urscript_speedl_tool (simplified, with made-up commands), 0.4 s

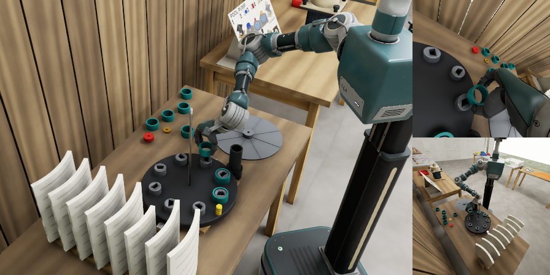R 42 1002 1135, -1 100 0, -66 0 75, 45, tips 15 14 124, 24 74 125, 7 74 125, -10 43 55, -22 42 51. Base. Camera 1801, 3 64 76, 100 -4 0

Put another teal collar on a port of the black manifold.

speedl(in_tool([0.038, -0.045, 0.007, 0.00, -0.01, -0.17]), a=5)
rq_move(175)
set_thumb([0.000, 0.000, 0.000])
set_index([0.000, 0.000, 0.000])
set_middle([0.000, 0.000, 0.000])
set_ring([0.000, 0.000, 0.000])
set_little([0.000, 0.000, 0.000])
set_base([0.000, 0.000, 0.000])
